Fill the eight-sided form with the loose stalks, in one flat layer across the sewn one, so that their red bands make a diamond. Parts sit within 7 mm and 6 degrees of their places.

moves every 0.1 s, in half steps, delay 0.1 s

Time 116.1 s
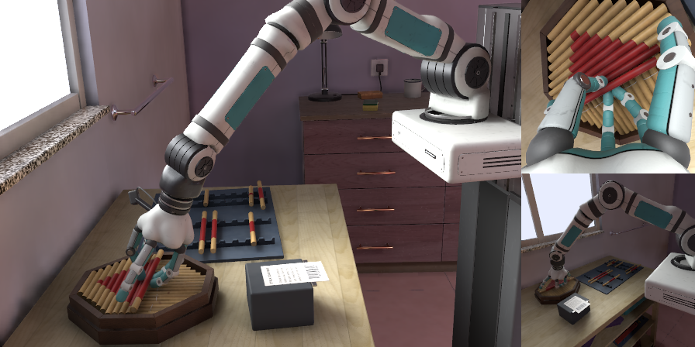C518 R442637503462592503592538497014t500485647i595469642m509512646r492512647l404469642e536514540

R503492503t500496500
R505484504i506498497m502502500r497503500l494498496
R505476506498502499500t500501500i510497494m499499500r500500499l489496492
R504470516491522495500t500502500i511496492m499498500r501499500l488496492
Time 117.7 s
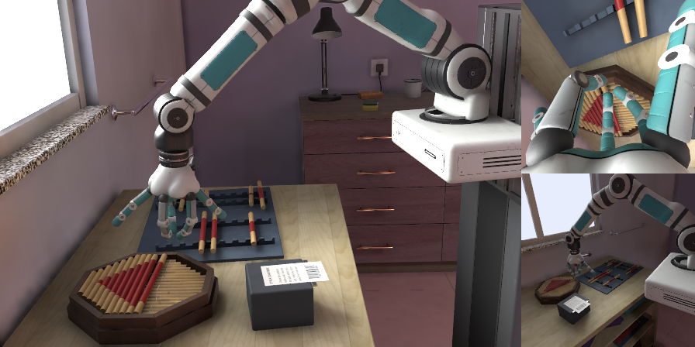C518 R450628538492600503525504403018t500483647i611464631m510514646r490514647l388463629e535505557

R514498567498564487500
R514498567500564485500
R515498565502564486500
R515500565504562487500
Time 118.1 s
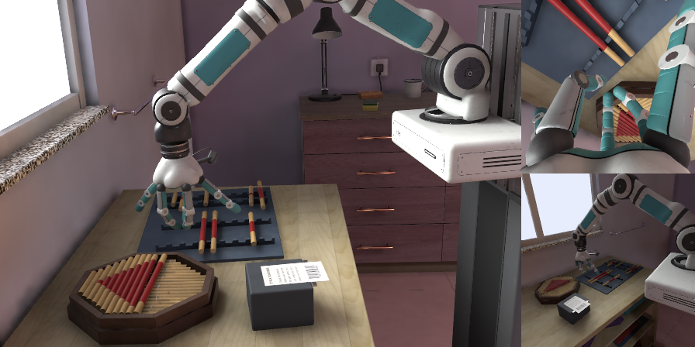C518 R453628551504600502478503403018t500483647i611464631m510514646r490514647l388463629e533505564

R515502565506562487500
R512504566508562486500
R513508564510562486500
R514516560510562486500
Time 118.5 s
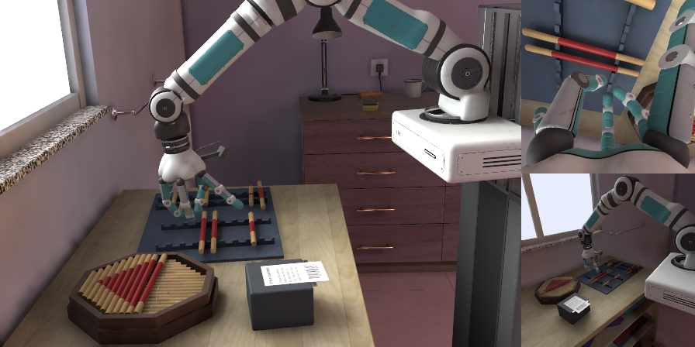C518 R456629565515599502437512423018t500483647i611464631m510514646r490514647l388463629e531508570

R512520553512562487500
R509528540515562485500
R505530524517562486500
R502528513518562487500
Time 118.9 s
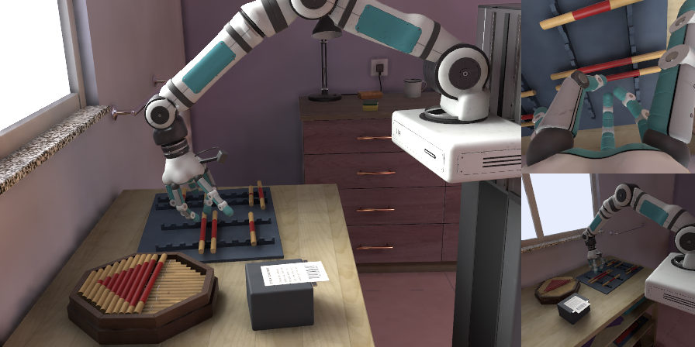C518 R459634575526596502411525461018t500483647i611464631m510514646r490514647l388463629e527514575

R501520504518556488500
R502510501512534493500
R502502501505512497500
hold
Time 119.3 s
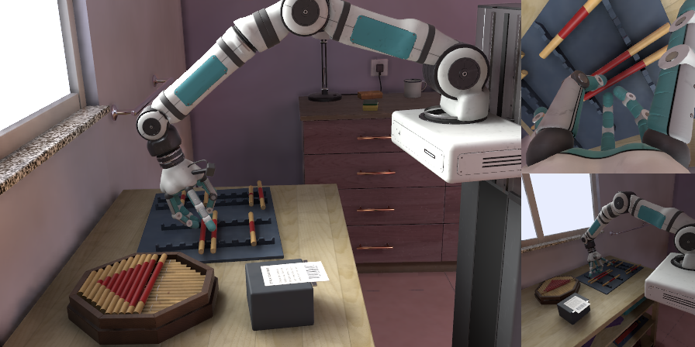C518 R459638576534594502406534495018t500483647i611464631m510514646r490514647l388463629e523522576

hold
R502512501
R502524501
R502526501
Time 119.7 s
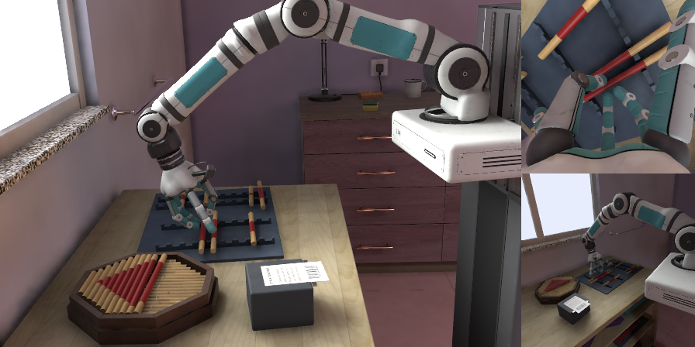C518 R459640576534594502406534495018t500483647i611464631m510514646r490514647l388463629e522523576

R502520501
R502514501
R499508502
hold
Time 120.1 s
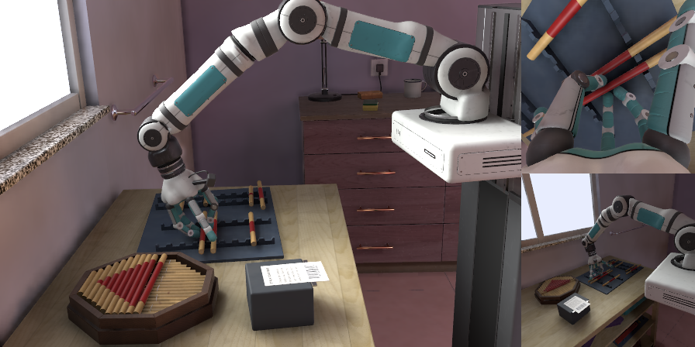C518 R459644576534594502406534495018t500483647i611464631m510514646r490514647l388463629e521526576

hold
R504498501t500502500i502499498m499499500r501498500
Rt500505500m497497500r503496500
Rm497496500
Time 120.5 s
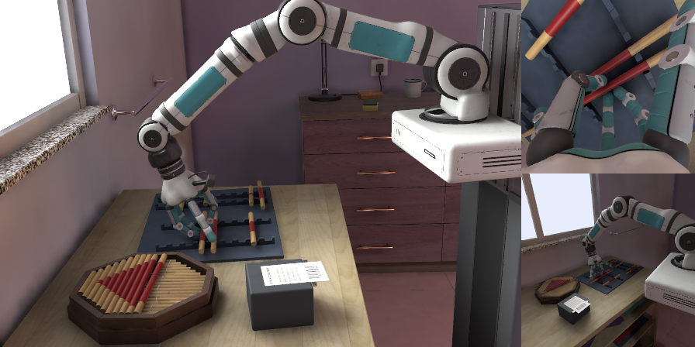C518 R459644576534594502406534494017t500484647i612464630m510513646r490513647l388463629e521526576

Rt500502499i501500499m499499500r502498499
Rt500504497i498501502m498497498r503496497l503501503
Rt500505497i495502505l505502504
Rt500506497i494502505m498496498r502496498l506502505
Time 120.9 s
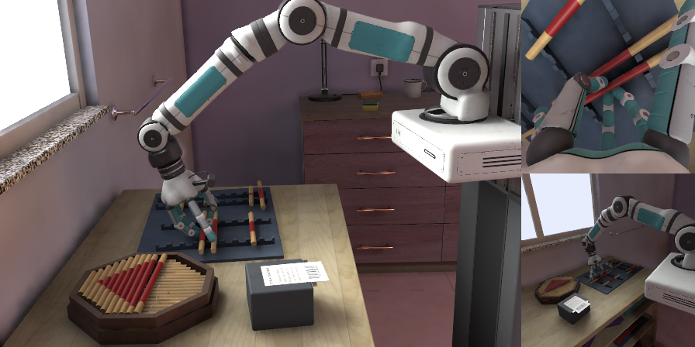C518 R459644576534594502406534494011t500486646i611464631m508511646r492511646l388463630e521526576

R502492501i494502505l506502505
R502484501l506502504
R502470501t500505498i495502504l506502504
R502462501l506502504
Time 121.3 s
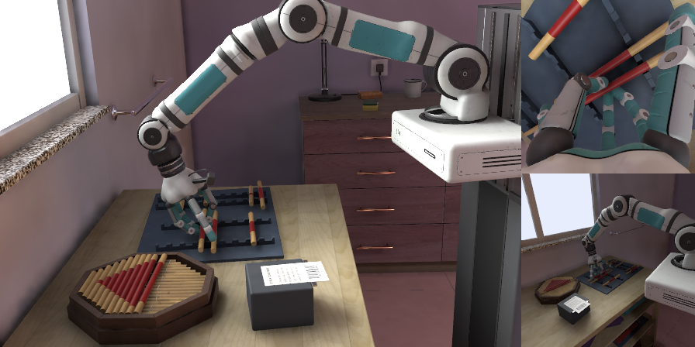C518 R459642576534594502406534494011t500487646i605466636m508511646r492511647l396466636e521525576

R502470501
hold
Rr501496498l503501502
hold
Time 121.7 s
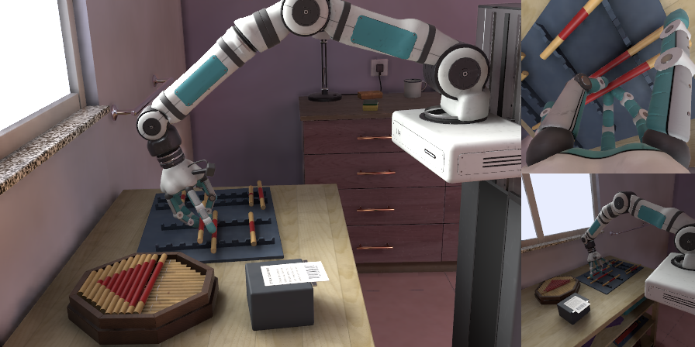C518 R459638575534594502406534494011t500487647i601467639m508511646r492511647l400467639e523522576

Rl503501502
R501498502
R501492502495488503500m499496498l502501502
R502482501487464509500
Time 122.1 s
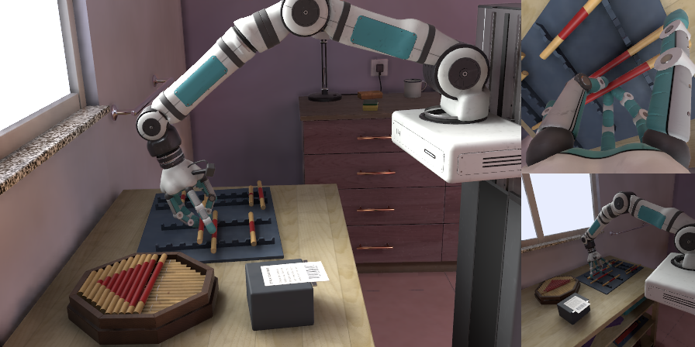C518 R459638576534594502406534493011t500487647i601467639m508511646r492511646l403468641e523522576

R502472494483446514500
R501466484483438514500
R500466471484438512500
R496472455486438513500
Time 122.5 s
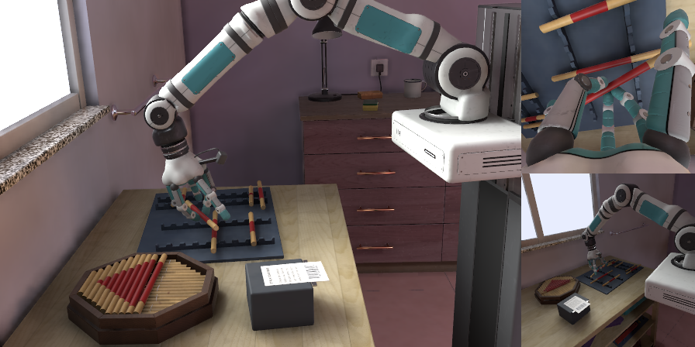C518 R459632573524597503414523454011t500487647i601467639m508511646r492511646l404469642e527514575

R495478444488438513500
R494484440490438514500
R495490438490438514500
R495494438492436514500
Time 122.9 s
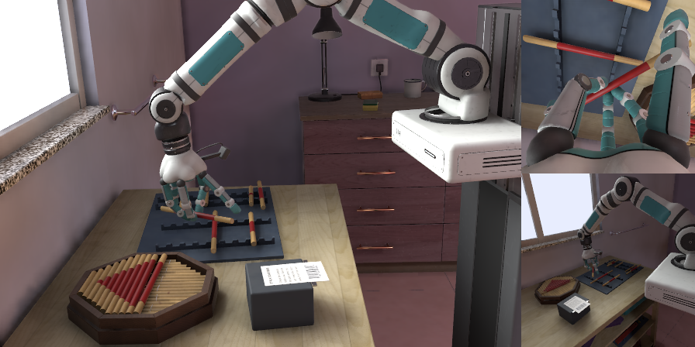C518 R457628561513599503443510419011t500487647i601467639m508511646r492511646l404469642e531508570

R494496440494436513500
R493496438496438513500
R493498438498438514500r500496498
R495498438498436514500
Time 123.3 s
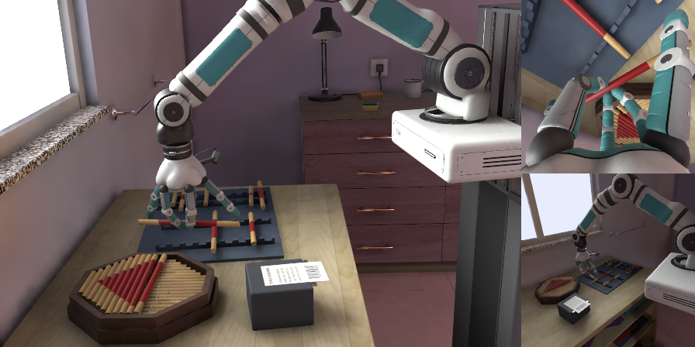C518 R455628547502600503485504401011t500487647i601467639m508511646r492511646l404469642e534505563

R494498440501436513500
R494498440502438513500
R495498438504438514500
R495498438506438514500
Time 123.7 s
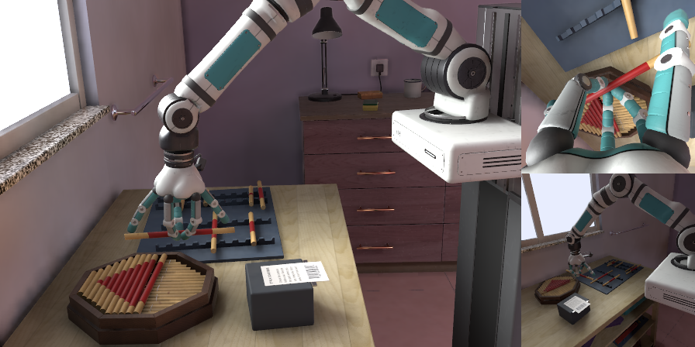C518 R453628534491600503532506405011t500487647i601467639m508511646r492511646l404469642e536504557

R492498440509438513500
R492498440511438513500
R492500440513438514500
R494502440513438514500
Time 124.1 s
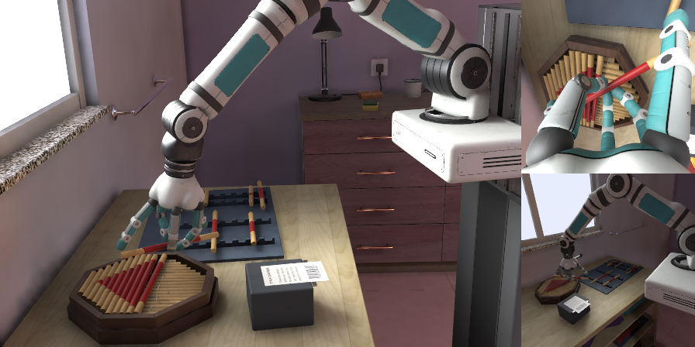C518 R451628520480598504570517431011t500487647i601467639m508511646r492511646l404469642e538504550

R494506442515440513500
R493510444517440513500
R493514452519440514500
R493520465519442514500
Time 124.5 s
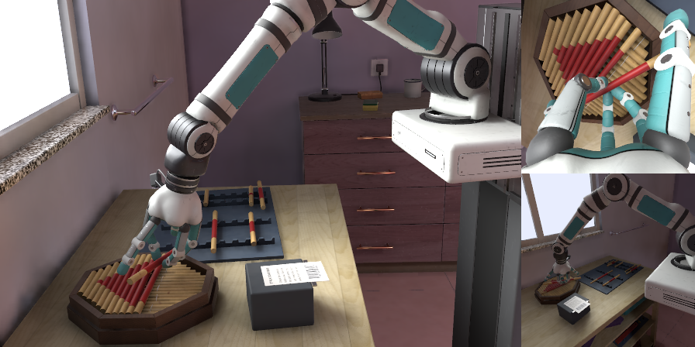C518 R448630508469595504591531471011t500487647i601467639m508511646r492511646l404469642e539507544

R494522477516456511500
R496522491507478506500
R499516498t500506497m500496498r500496499
R499506502
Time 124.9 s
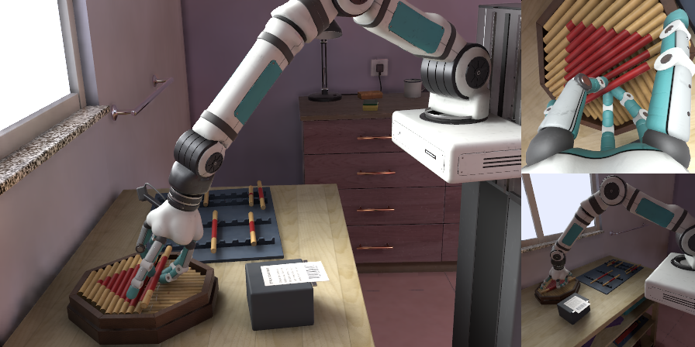C518 R447635503462593503593538499011t500487647i601467639m508511646r492511646l404469642e538511540

hold
hold
R501500502t500504498m500497499r500497499
R501504502t500502500m500499500r500499500
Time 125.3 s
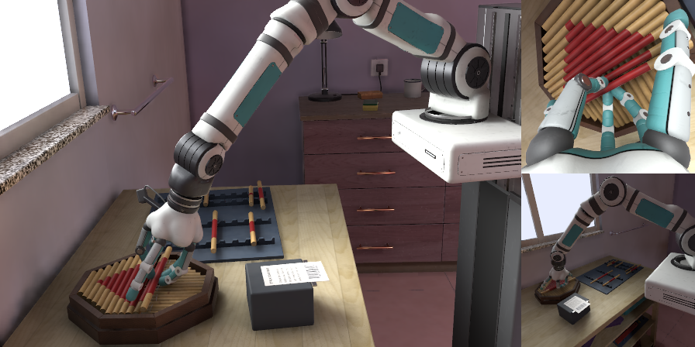C518 R447636503462593503593538498011t500487647i601467639m508511646r492511647l404469642e538511540

Rt500499500m500501500r500501500
Rr499501500
R498496501500500500500t500499499m501501499
R496496501m501501500r499501500
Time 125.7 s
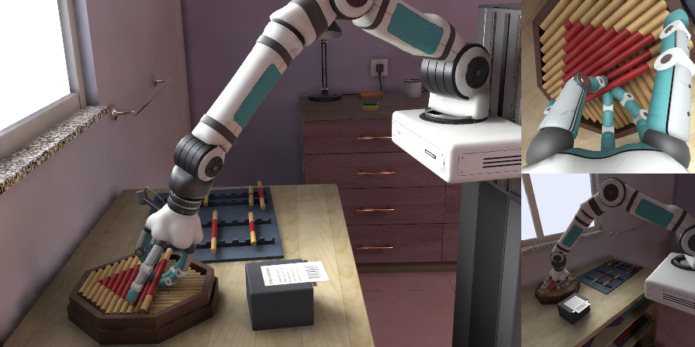C518 R446637503462593503593538498013t500485647i601467639m508512646r492512647l404469642e538512539

R493498502t500497500m503502500r498502500
R495498503t500496500m503503500r497503500
R499496502i503499498r497503500l496499498
R504492501i507498494m501502501l490497493
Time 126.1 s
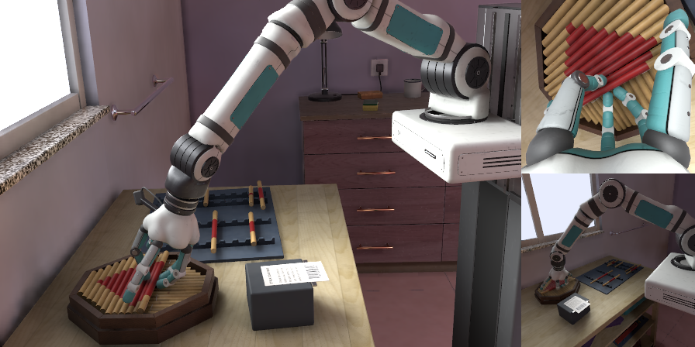C518 R445637503463593503593538498019t500482647i601467639m510514646r489514647l404469642e537513539

R504486501i507497494m501501501r499502500l488496491
R501480502501500498500i504498496r500501500l490496492
R501472504500500492500i504498496l492497493
R499466504499500483500i505499496l494498495
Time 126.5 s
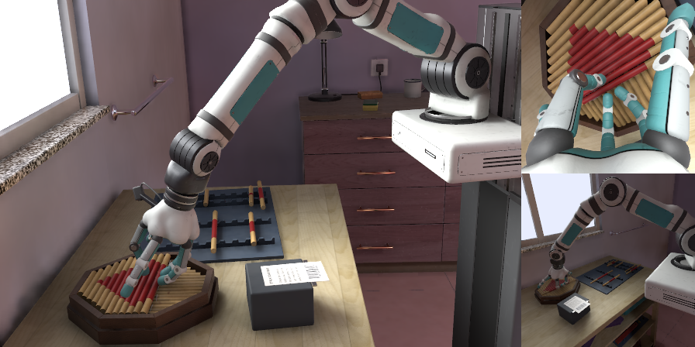C518 R445634503464593504593536498023t500481647i605466636m511516647r488516647l392465634e538512540

R499466502497500474500i504499497
R498466501497500468500i505499496
R499466502498500472500i504499496
R500468500497500480500i504499496
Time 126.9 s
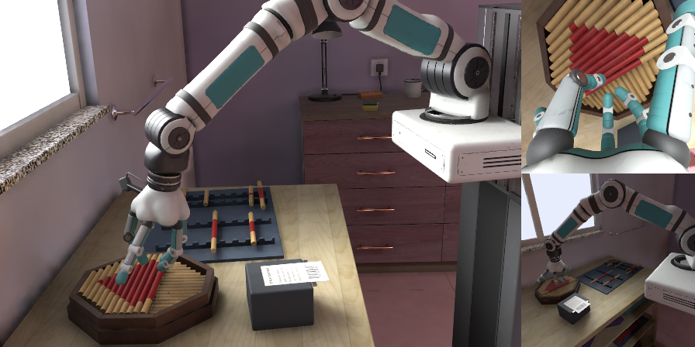C518 R445627503482598502598518498023t500481647i609465633m511515647r488516647l387463629e536513542

R503480503i504499496
R503492503499500496500i502499498
R501496502
Ri502499498
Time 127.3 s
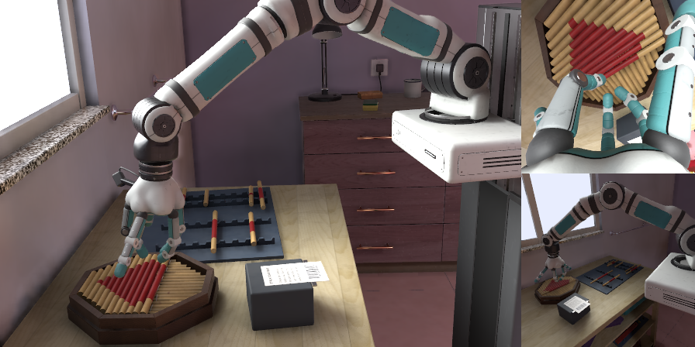C518 R446624503489599501599511498023t500481647i609465633m511515647r488516647l387463629e534515543

Rt500499500i504499496m501501500
Rt500490503m506508503r494508503
Rt500467507m519527507r481527507
Rt500447505i503499498m531542505r468544504
Rt500447499m532544499r465548497
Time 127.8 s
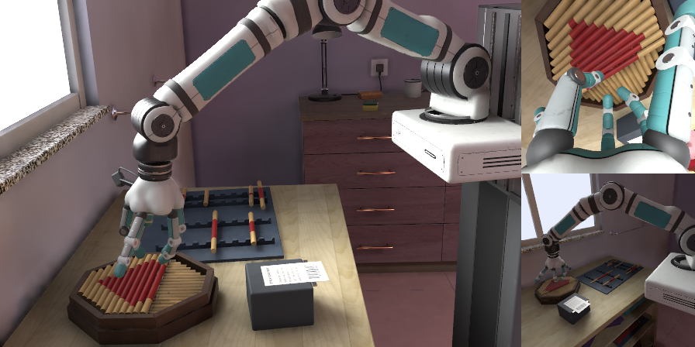C518 R445624503489599501599511498042t500470650i609465633m517523650r483523650l387463629e534515543

Rt500459493i504498496m526536493r474536493
Rt500477493
Ri502499498m508511496
hold
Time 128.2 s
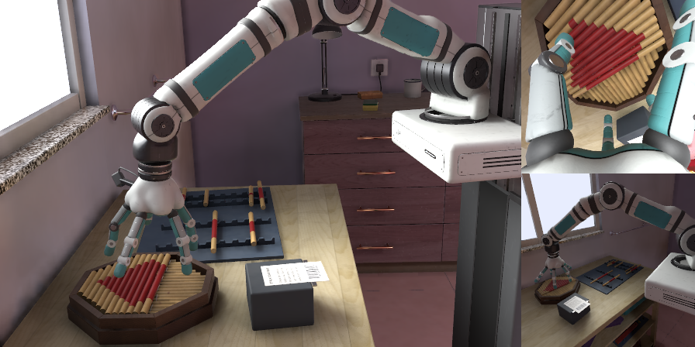C518 R445624503489599501599511498155t500414648i612464630m550568648r449570648l387463629e534515543

hold
R503486511500506500500t500502501r500499500
R506476523498514499500t500512500m497496500r502497500
R510478536497532497500t500513500m495494500r504494500
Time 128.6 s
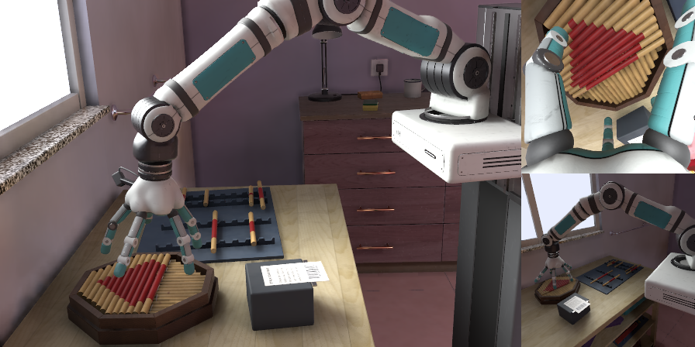C518 R446623504489599501599511496158t500410646i613463629m553573647r447572647l387463629e534514543

R514486546495550494500t500511500m494492500r506492500
R517494555495560494500t500507500m494492500r506491500
R518500561495562494500t500505500m494491500r507491500
R519502566496562493500t500505500m494491500r506491500
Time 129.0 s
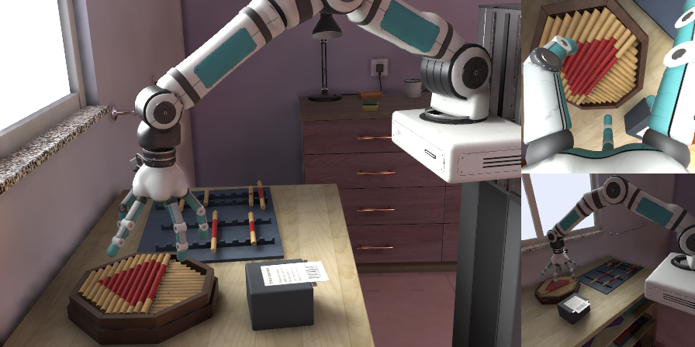C518 R448620513492600501593508464140t500424647i613463629m546564647r453564647l387463629e536509547

R519504566496562493500t500504500m494491500r507491500
R519506564498562493500t500505500m494491500r507491500
R519506564500562494500t500506500m494491500r507491500
R519504566500562494500t500507500m494491500r507491500
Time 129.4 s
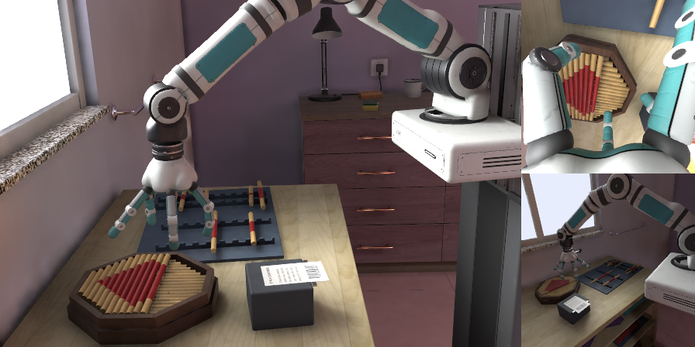C518 R452622526498600501567502426119t500430647i613463629m539554647r461553647l387463629e536505554

R519506564502562492500t500508500m493491500r507491500
R519506564502562492500t500508500m493491500r507491500
R517506563502562492500t500508500m493491500r507490500
R519506564504562495500t500508499m493491497r507490496
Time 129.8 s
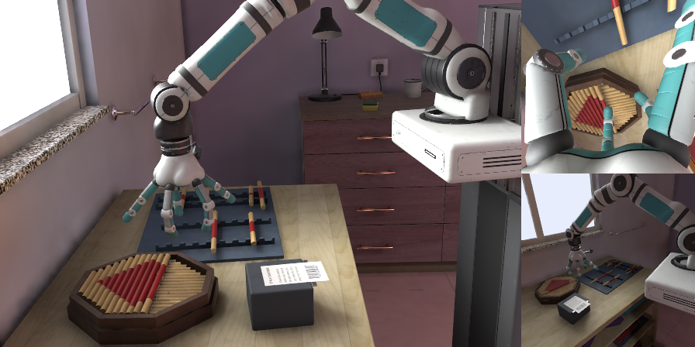C518 R456623539503600501527500404096t500439647i613463629m532544647r469543647l387463629e536503560

R519508564504562493500t500508500m493490494r507490492
R519506564504560493500t500509500m493490490r507490489
R517508565506560493500t500510499m494491489r506491489
R517508565508562494500t500511495m494492491r506492493
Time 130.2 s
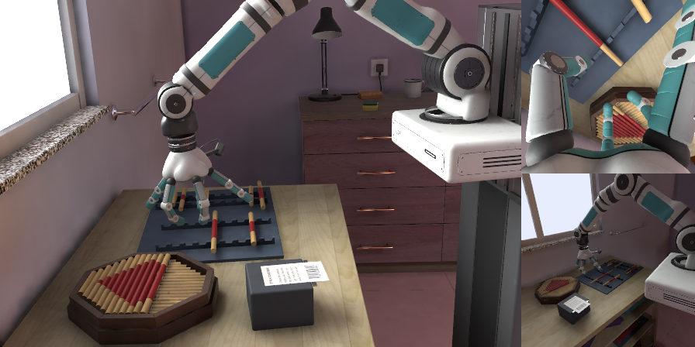C518 R460625553509600501481503402070t500449647i613463629m523532642r478531640l387463629e536502566

R519512564508562494500t500512491m494492495r506492496
R518516561508560494500t500511490m494492498r506492499
R516522559508560494500t500510490r504495499
R516530552510562493500t500510494m497495500r503496500
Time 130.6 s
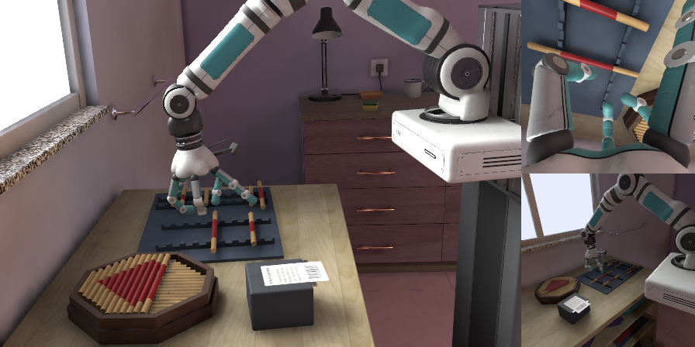C518 R463628566514599501440509421044t500463639i613463629m516522633r485521633l387463629e535502572

R514536544512562493500t500509497m497496500r503497500
R508536529512560493500t500507499r502497500
R505534518512560495500t500506500
R504528509514560496500t500505500
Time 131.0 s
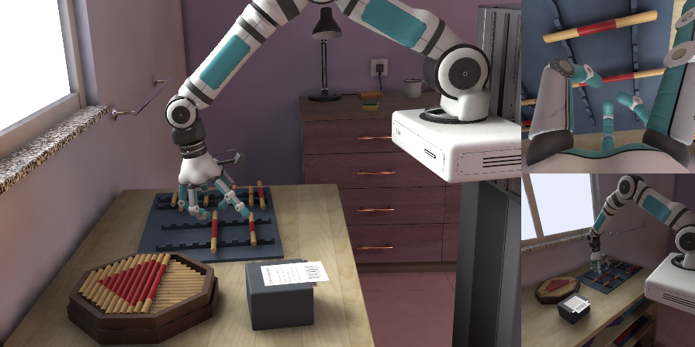C518 R466635575520598501412519457029t500474633i613463629m513517633r488517633l387463629e531507576

R501520502514556494500t500502499m499498499r501498499
R500510500507536496500t500505497i496501503m496495497r503496497l503501503
Rt500502500i500501500m499500500r500501500l500500499
R504498501t500503499i499500501m499498499r501499499l501500501
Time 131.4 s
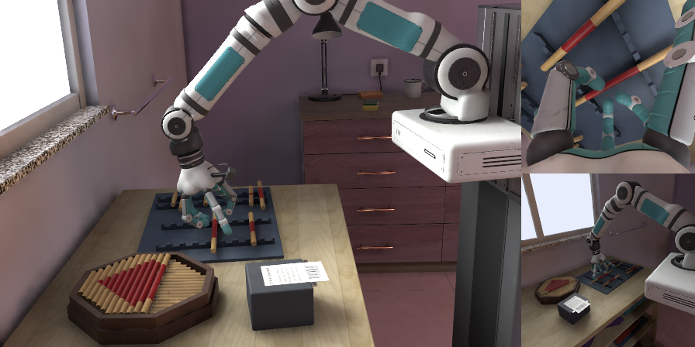C518 R466640576524597501403524494023t500479632i612463630m511515632r489515632l388463630e528512576

Rt500500501i502499498m502502501r498502501l499500499
R502500501t500500501r499501501l497499497
R500512500l497499497
R502524501
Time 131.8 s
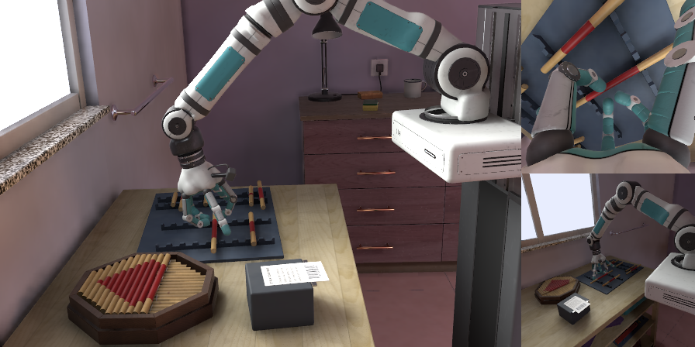C518 R467640576524597501403524495021t500481632i612463630m511515632r489515632l389464631e528512576

R502526501
R502520501
R502514501
R502508501
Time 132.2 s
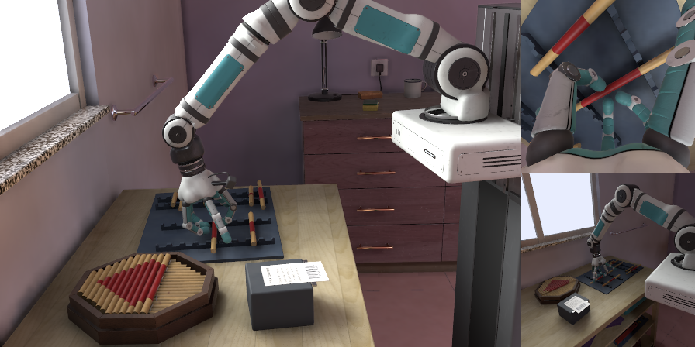C518 R466645576524597501403524494022t500481633i612463629m512516632r489515632l389464631e526515576

hold
hold
Rt500502500m499499500r501499500
Rt500505500m497496500r503496500
Rt500505500
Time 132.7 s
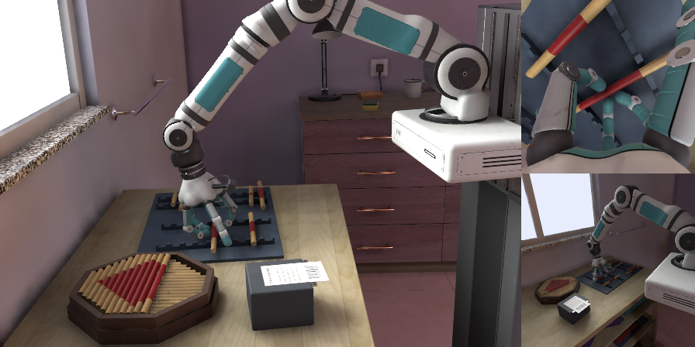C518 R467647576524597501403524494022t500481633i612463629m512516632r489515633l389464631e526516576

Rt500505500m497496500r503496500l499500499
Rt500501500m499500500r500499500
Rt500503498i498501503m498498498r502498498l501500500
Ri495502504m498498498r502498498l503501502
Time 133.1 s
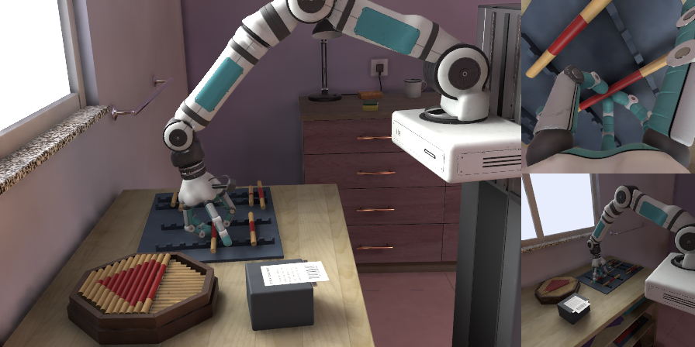C518 R466647576524597501403524494012t500486633i612463629m509512633r492512633l389464631e526516576

R501494502t500503498i494502505l504501503
R501486502i494502505l503501503
R502470501i494502505l501500501
R502460501i494502504m499498499r500497499
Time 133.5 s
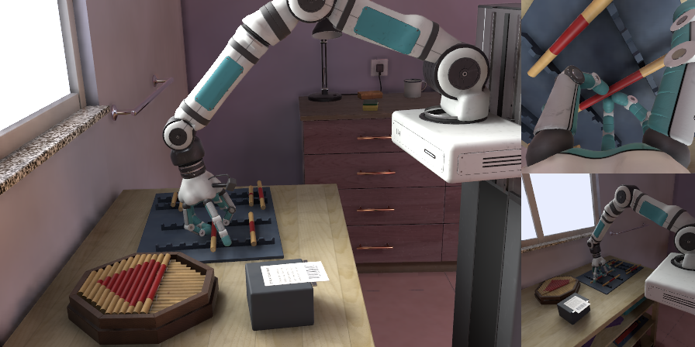C518 R466646576524597501403524494011t500488632i607465634m508512632r493511632l397466637e526515576

R502472501i494502504
R502488501i494502504l501500500
hold
Ri496501503m500497498
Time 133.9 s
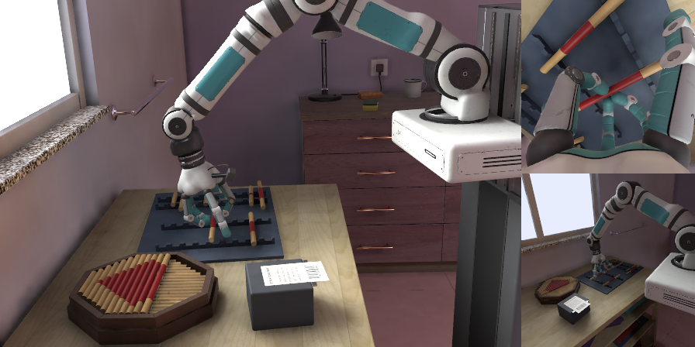C518 R467640576524597501403524494010t500488632i600467639m507512632r492511632l396466637e528512576

Ri497501502l504502503
Rl506502504
R501492502497486503500
R501482502491462508500
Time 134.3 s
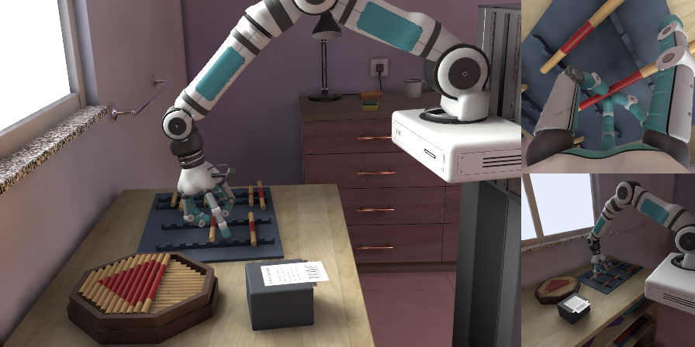C518 R467640576524597501403524494010t500488632i596469641m508511632r492511632l400467639e528512576

R501470496488444511500
R501460488488438511500r501497498l502501501
R498458472490436512500
R494464457492436512500
